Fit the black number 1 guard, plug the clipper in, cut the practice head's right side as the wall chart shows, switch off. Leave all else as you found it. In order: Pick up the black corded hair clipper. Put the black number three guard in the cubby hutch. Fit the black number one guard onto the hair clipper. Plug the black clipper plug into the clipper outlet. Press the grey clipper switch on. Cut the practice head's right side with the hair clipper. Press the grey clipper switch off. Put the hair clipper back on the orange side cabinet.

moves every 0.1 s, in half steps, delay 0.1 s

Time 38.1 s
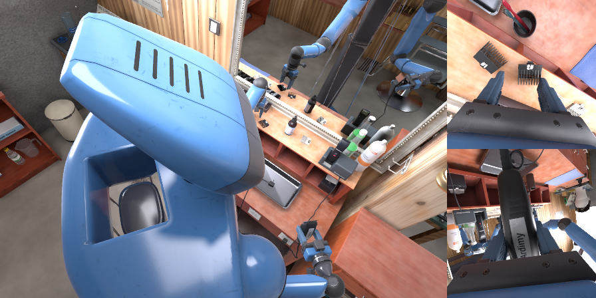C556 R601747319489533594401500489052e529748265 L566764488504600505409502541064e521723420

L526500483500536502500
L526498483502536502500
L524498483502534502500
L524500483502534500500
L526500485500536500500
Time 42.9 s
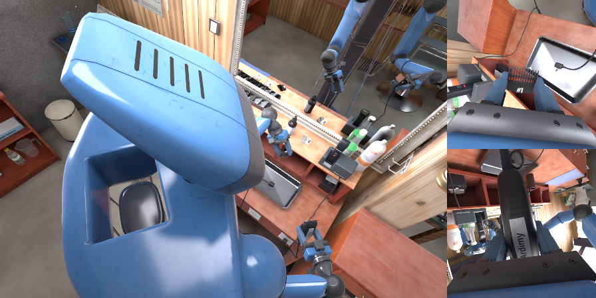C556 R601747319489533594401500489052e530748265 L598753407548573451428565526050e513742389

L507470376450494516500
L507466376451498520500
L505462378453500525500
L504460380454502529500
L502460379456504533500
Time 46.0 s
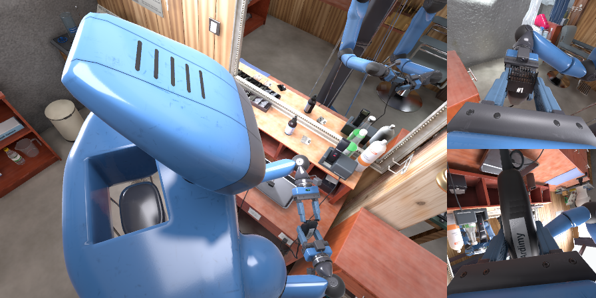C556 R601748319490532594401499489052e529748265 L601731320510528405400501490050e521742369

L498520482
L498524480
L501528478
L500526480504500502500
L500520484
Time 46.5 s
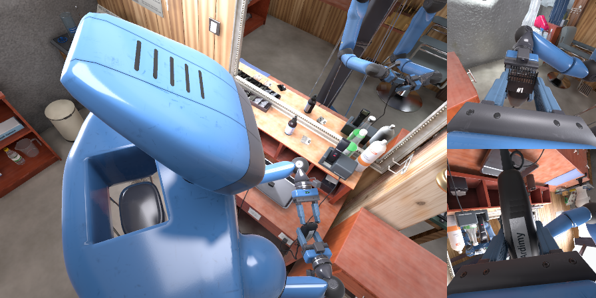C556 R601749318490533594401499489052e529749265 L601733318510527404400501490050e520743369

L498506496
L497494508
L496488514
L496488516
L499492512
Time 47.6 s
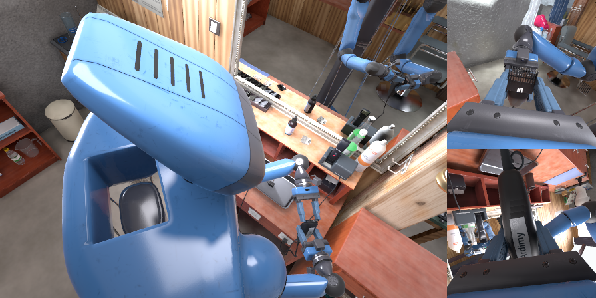C556 R601747320489532594401499489052e530748265 L601731320510528405400501490050e520742370

hold
hold
L498496518
L495488546
L494496570504498498500
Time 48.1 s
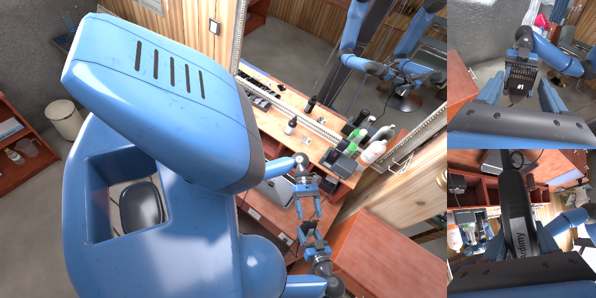C556 R601747319489533594401500489052e529748265 L600729325509529405400500490066e521742371

L494516582513492493500
L498550580525486489500
L503584573540482485500
L504604569550480484500
L500610570554480484500
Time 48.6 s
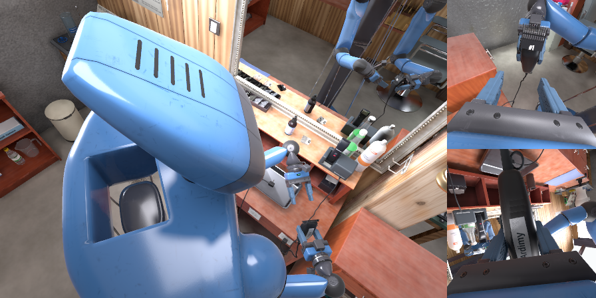C556 R601747320489533594401500489052e529748265 L601743345524549416403513480066e516744375

L497610574556484487500
L495610576559490491500
L495608578561496493500
L492606580563500495500
L490604579567506498500
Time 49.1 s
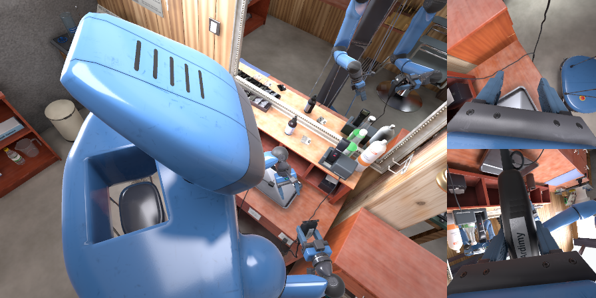C556 R601747320489533594401500489052e529748265 L600773366537581455407534484066e505747372

L489602579568512500500
L487596579568518502500
L485590577568524506500
L485584573565528510500
L484576569563532512500
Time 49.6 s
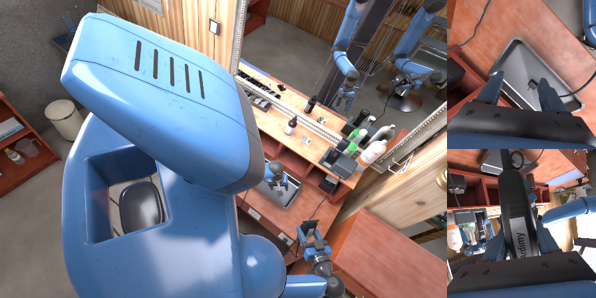C556 R601747319489533594401500489052e529748265 L596802389531594511407527526066e499748369

L485564557557534513500
L487548545547530512500
L490534531535524510500
L494524519523518507500
L497512512514512504500
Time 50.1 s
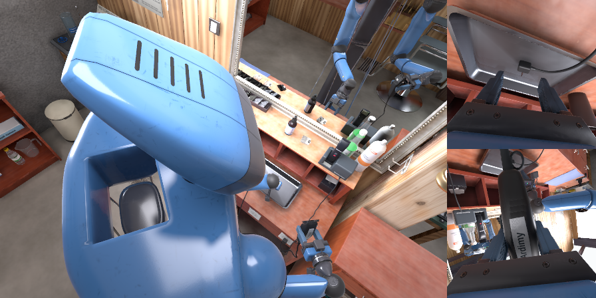C556 R601747320489533594401500489052e529748265 L593814400528588539416503553066e498748368

hold
hold
hold
L505524507504498500493
L510548515508498501500
L512552518506498501500
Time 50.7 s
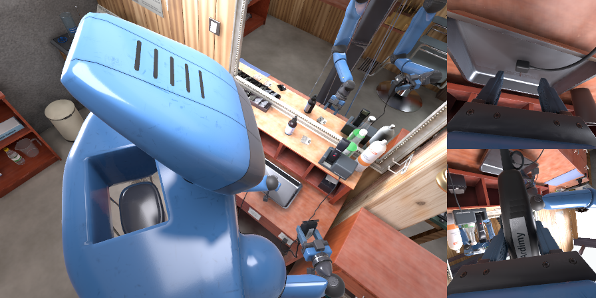C556 R600747319489533594401500489052e529748265 L593818403528586543417499556066e501748368

L512544518504498498500
L510534515502500498493
L507524513
L501512506500500500500
hold
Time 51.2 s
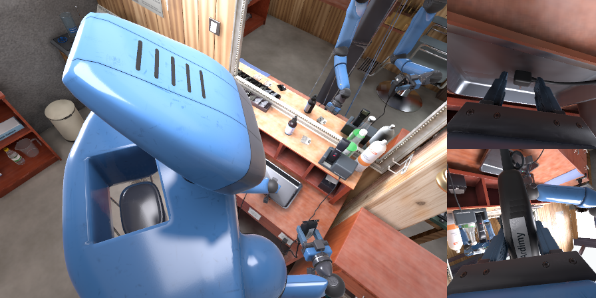C556 R601747320489533594401500489052e529748265 L596829407528584546417497555052e507746370

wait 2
L500500500500500500460
L500500500500500500460
L500498500500500500460
hold
L498498500500500500460
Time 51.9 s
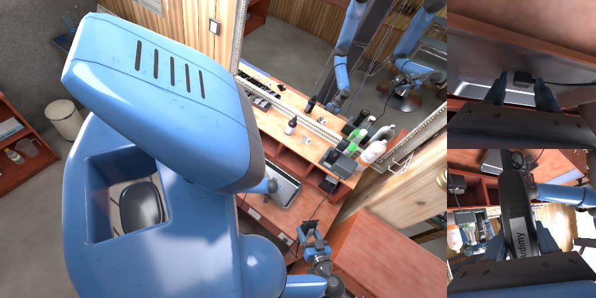C556 R601747320489533594401500489052e529748265 L596829407528584546417497555037e507746370

L498500500500500500490
L498494500500500500490
L495470493500500500490
L494444481
L501428460494504499500
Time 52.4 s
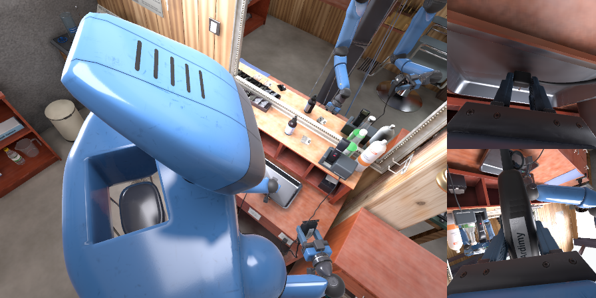C556 R601747320489533594401500489052e530748265 L595824406528584546417497555033e504747369

L514428437488508497500
L529442413482512496500
L541460394476516495500
L540468386472520495500
L532472381470520496500
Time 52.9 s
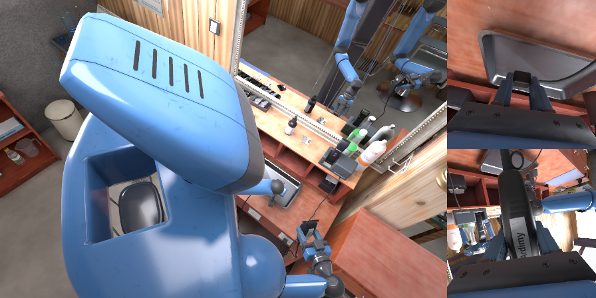C556 R600747319489533594401500489052e529748265 L601810387534588532422507562033e502748367

L521478376468522500500
L507486374465524504500
L489500374461526507500
L472516378454526513500
L453540392449522518500
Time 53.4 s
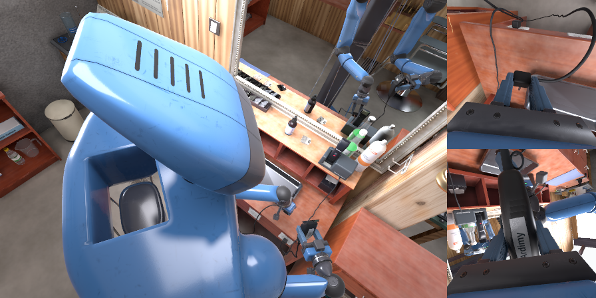C556 R601747319489533594401500489052e530748265 L603806350534594492437529572033e504747365

L436558410447516520500
L425570433445506520500
L421574450443498519500
L420576464440488513500
L427572473441478507500
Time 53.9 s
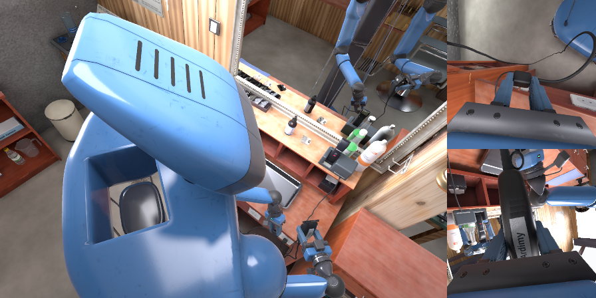C556 R601747319489533594401500489052e529748265 L587821331518584449437550560033e501748366

L448556478446470494500
L472536483454464478500
L500502484468466464500
L526470483479470453500
L532440484487474444500
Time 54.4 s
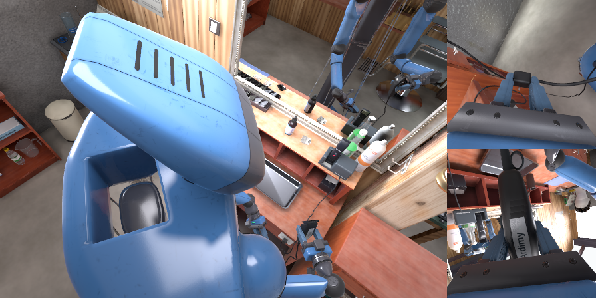C556 R601747320489533594401500489052e530748265 L578832325547546425440579512033e492749367

L527418489491476437500
L502416514495472439500
L472428549496464447500
L448452578499460460500
L436476595501456472500
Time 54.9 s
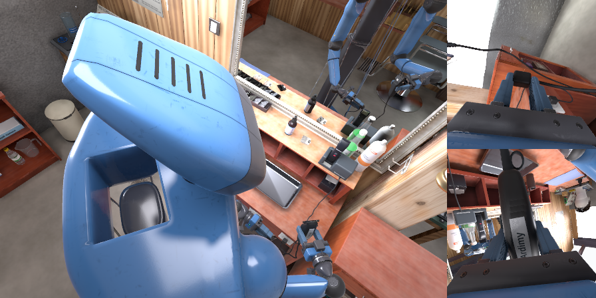C556 R601747319489533594401500489052e530748265 L578814330581510442486599497033e475748368

L430494598504456482500
L426502594505456489500
L436502579505462493500
L448502560504472497500
L469500537502482496500
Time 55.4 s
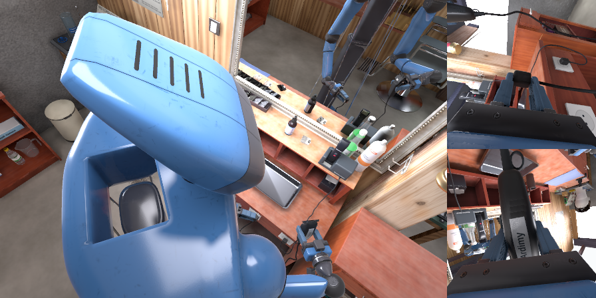C556 R601747320489533594401500489052e530748265 L561813352597501474499600499033e461745366

L488500515
hold
L500498500
hold
hold
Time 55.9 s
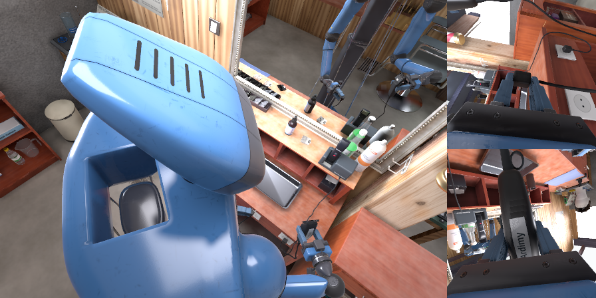C556 R601747320489533594401500489052e529748265 L557813357598500482500600500033e459744365

hold
R498502500 L500504500
R500512500e500514500 L500514500e500514500
R500524500e502528500 L500524500e494526499
R500532500e502538500 L500534500e494536499
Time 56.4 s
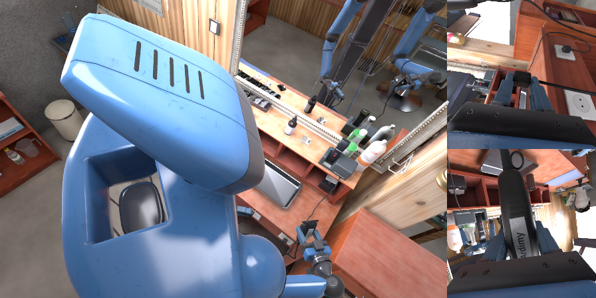C556 R600749320489533594401500489052e529750265 L557815357598500482500600500033e460746365

R500540500e500540500 L500544500e502542500
R498550500e498542500 L498552500e512546501
R498546500e498542500 L498546500e506544501
R500542498e500542500 L500544500e502542500
R500540498e500542500 L500542500e500542500
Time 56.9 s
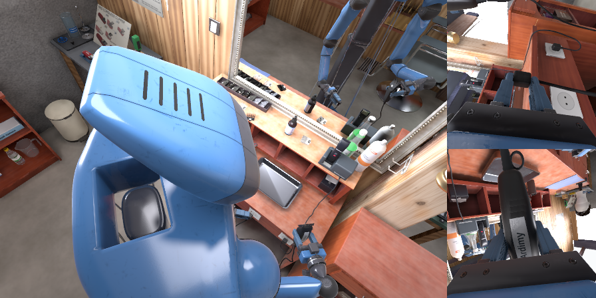C556 R601762320489533594401500489052e529763265 L557828357598500482501600500033e461760365

R498540500e500542500 L500542500e500542500
R498540500e500542500 L500542500e498542500
R498540500e500542500 L500540500e498542500
R500540500e500542500 L500540500e498540500
R500538500e500542500 L500540500e498540500
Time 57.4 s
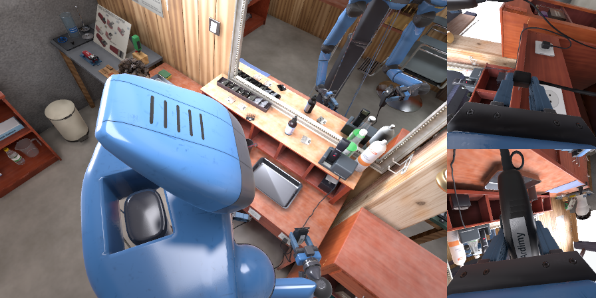C556 R600773319489533594401500489052e529772265 L557839357598500481500600500033e461769365

R500536500e502542500 L500540500e498540500
R498538500e500542500 L498542500e498542500
R498540500e500542500 L498540500e498542500
R500540500e500542500 L500540500e498542500
R500538498e502542500 L500540500e498542500
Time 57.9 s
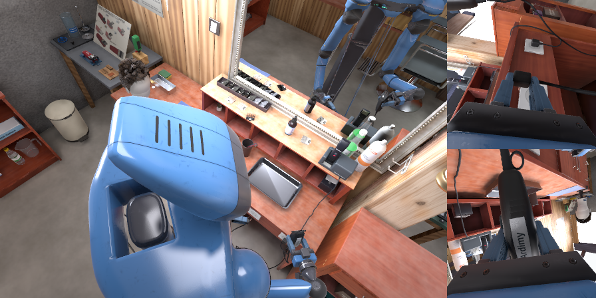C556 R600786320489533594401500489052e529786265 L557852357598500481500600500033e461783365

R500536498e502542500 L500538500e496540502
R500528500e502540500 L500530500e488538501
R498518500e502530500 L500520500e488526501
R498506500 L498508500
hold
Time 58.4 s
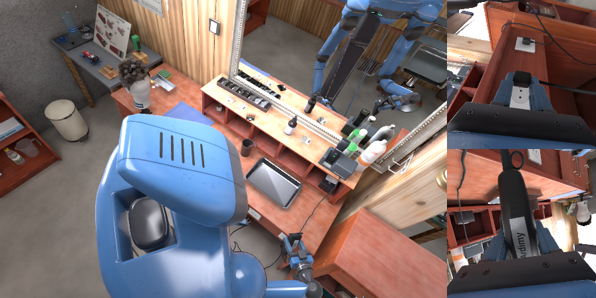C556 R600794319489533594401500489052e530795265 L557860357598500482500600500033e459791365

hold
hold
hold
hold
hold
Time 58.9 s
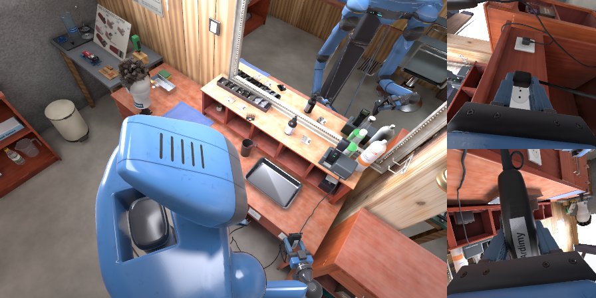C556 R601794320489533594401500489052e529795265 L557860357598500481500600500033e459791365

hold
hold
hold
L516506518500498498500
L532510536500494498500
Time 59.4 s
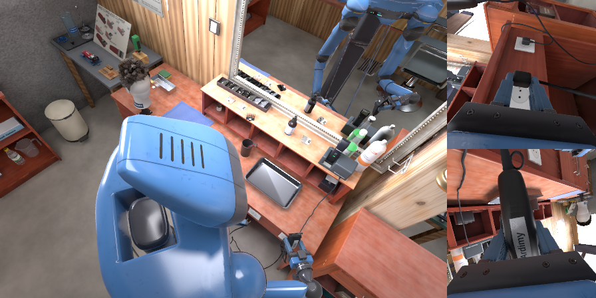C556 R601794320489533594401500489052e529795265 L557860357598500481500600500033e459791365

L534510536
L525506527500498498500
L520502520
L514500518498498500500
L512500516
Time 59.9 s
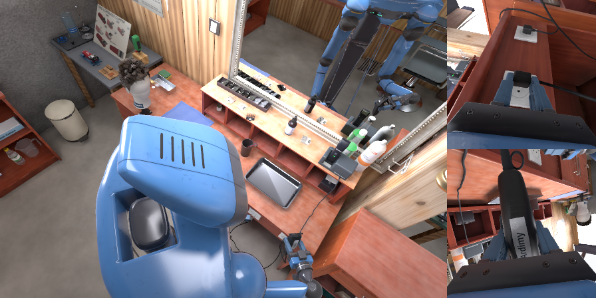C556 R601794320489533594401500489052e529795265 L565862365599498485502600501033e470793360

L514500516500498500500
L516500520
L516500520500496500500
L516500518
L511500511
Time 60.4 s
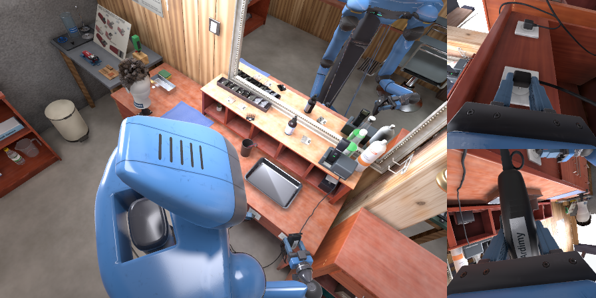C556 R600794319489533594401500489052e529795265 L568862368599497485503600501033e474794361

hold
hold
hold
L514500518498494502500
L519500522498492502500
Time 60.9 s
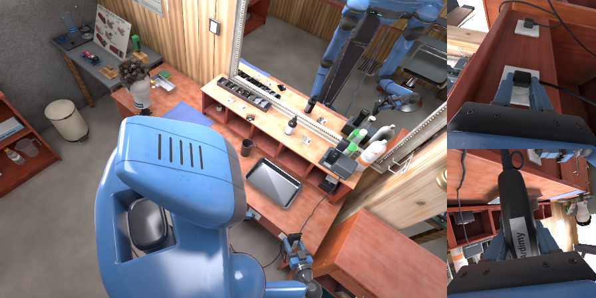C556 R600794319489533594401500489052e529795265 L568862368599497485503600501033e474794361

L525500527
L530500534500490502500
L534500538500488502500
L534500536498488500500
L534500536
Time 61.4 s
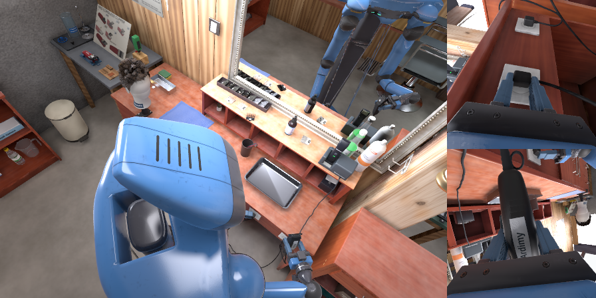C556 R600794319489532594401500489052e529795265 L569862370599498485502600500033e475794361

hold
L523500525500492502500
L511500511500496502500
L502500502500498500500
L495500495500500500500
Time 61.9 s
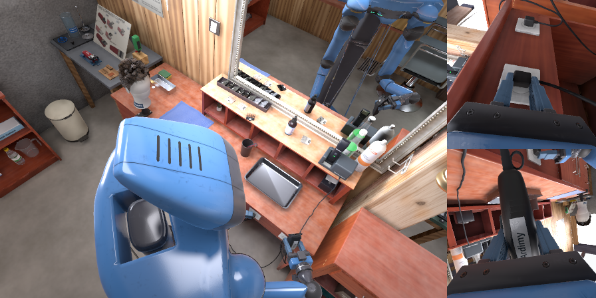C556 R600794319489533594401500489052e530795265 L569862370599498485502600500033e474794361

L495500495
L495500495
hold
hold
hold
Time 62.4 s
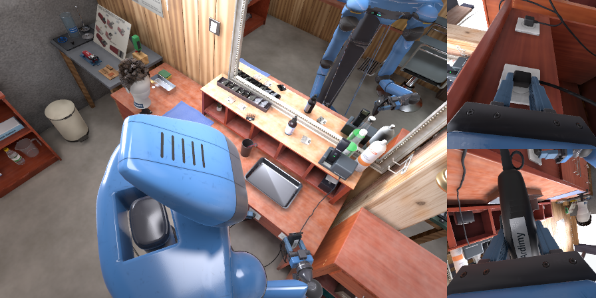C556 R601794320489533594401500489052e530795265 L569862370599498485502600500033e474794361

L493500495500502500527
hold
hold
L493500493
hold
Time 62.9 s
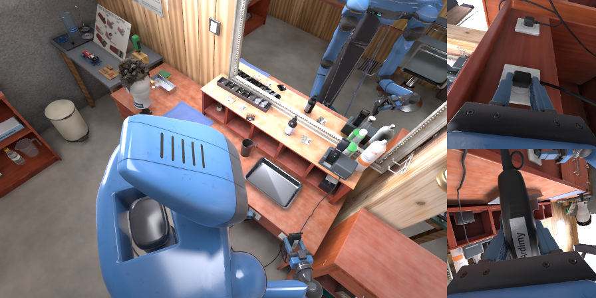C556 R601794320489533594401500489052e529795265 L568862369599498485502600500050e473794360

hold
L498500500
L480500500
L460500495
L449500488
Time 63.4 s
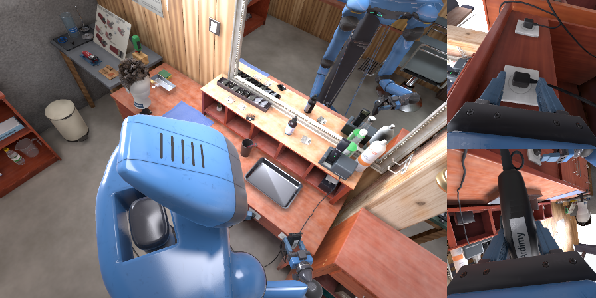C556 R601794320489533594401500489052e529795265 L565862369599498485502600500060e471793358

L450500480
L459500473
L471498472
L484500482
hold
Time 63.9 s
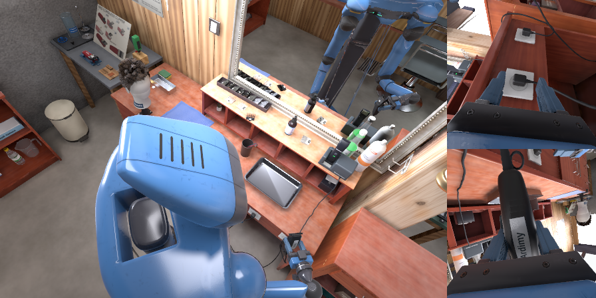C556 R600794319489533594401500489052e529795265 L555862363599498485502600500060e465792355

hold
hold
L500498500
R500488500e500490500 L500488500e496490502
R500472500e500474500 L498474500e498474502
R498458500e500462500 L498460500e500462500
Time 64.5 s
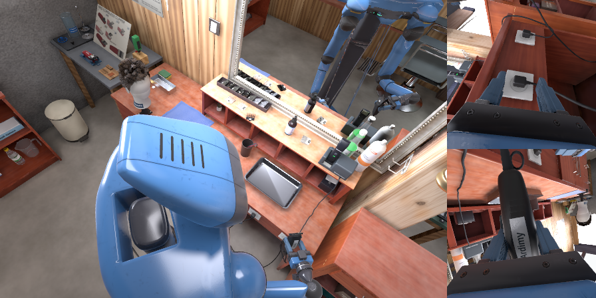C556 R601793320489533594401500489052e530794265 L554861362599498485502600500060e464791355

R498456500e500458500 L500458500e502458500
R498464500e500464500 L500466500e504464502
R500480500e500480500 L500482500e502480502
Le500494502
hold
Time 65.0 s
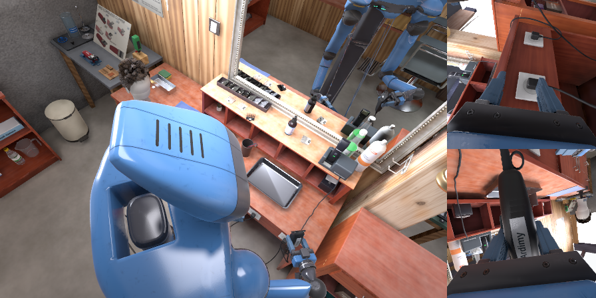C556 R600784320489533594401500489052e529785265 L554852362599498485502600500060e464782355

hold
hold
hold
hold
hold
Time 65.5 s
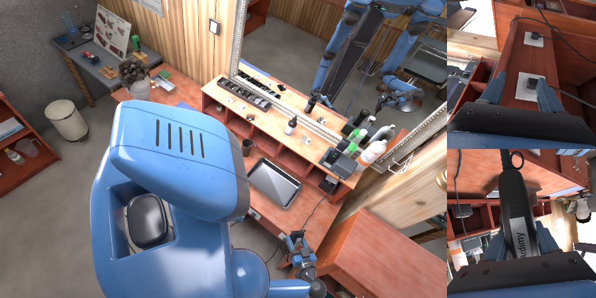C556 R600784320489533594401500489052e530785265 L554852362599498485502600500060e464782356

hold
hold
hold
hold
B499502501
B498504502
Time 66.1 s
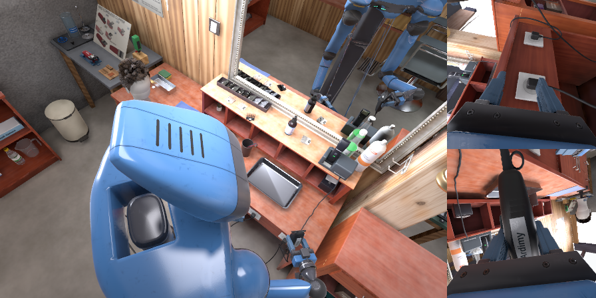C556 R601784320489533594401500489052e530785265 L554852362599498485502600500060e464782356

R498498500 B496507503
L498498502 B495509504
B494512506
B493514507
B491516508
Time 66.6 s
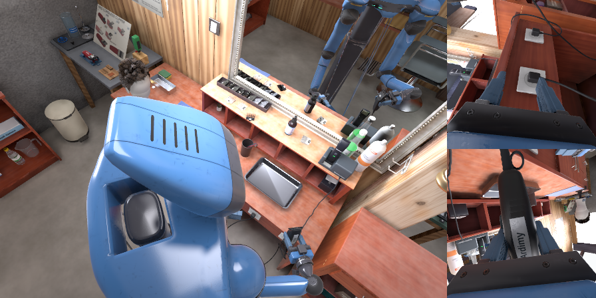C556 R596784325488533594401500487052e526785270 L549852367599498486502600500060e458782359

B490518509
B489520510
B488522511
B487525512
B485527513
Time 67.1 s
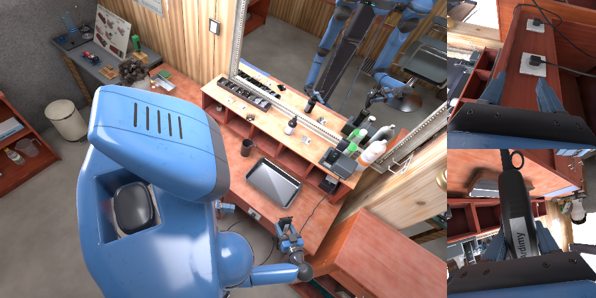C556 R588784336485533593401500484052e519785278 L539852377599498490502600500060e449782365

B484529514
B483530515
B483532516
B481534517
B480536517
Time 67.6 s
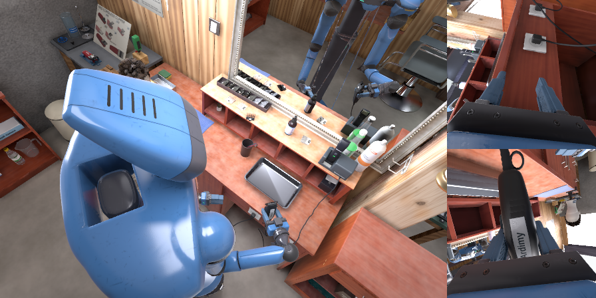C556 R571784356479533592403500478052e504785295 L520852393600498496502600500060e429782377

B479538518
B479540519
B478541520
B477541521
B476543521
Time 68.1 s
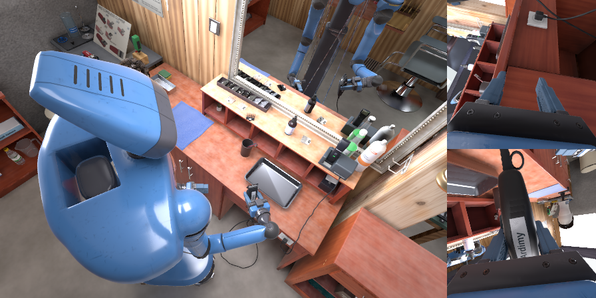C556 R548784379472533590404500471052e487785313 L495852412600498503502600500060e405782390

B476544521
B475545522
B474546523
B474547523
B474548523
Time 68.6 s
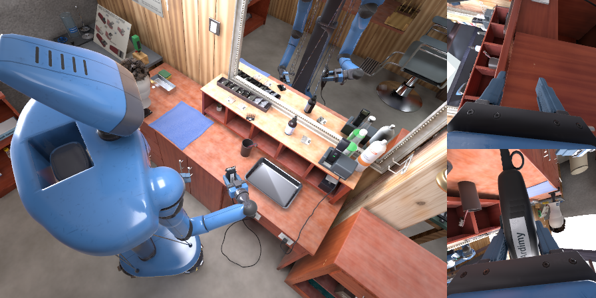C556 R521784402465533588407500463052e465785332 L465852431599498511502600501060e377782401

B473548524
B473549524
B472549524
B472549524
B472549525
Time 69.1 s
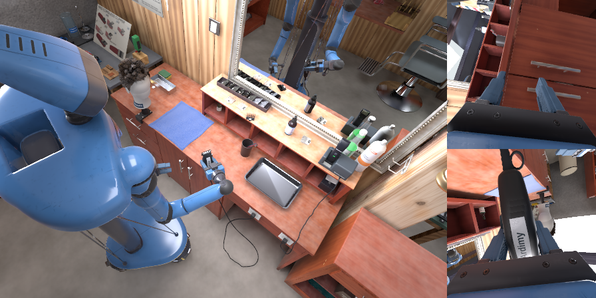C556 R493784423458533584411500455052e445785347 L434852447598498520502600501060e352782409

B473550525
B473550524
B473549524
B473548524
B473548524
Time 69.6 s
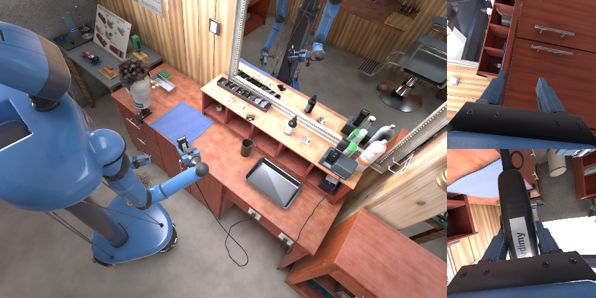C556 R455784445449533580416500446052e412785366 L394852463596498530502600501060e313782418

B473548524
B474548523
B474547523
B475545522
B475544522
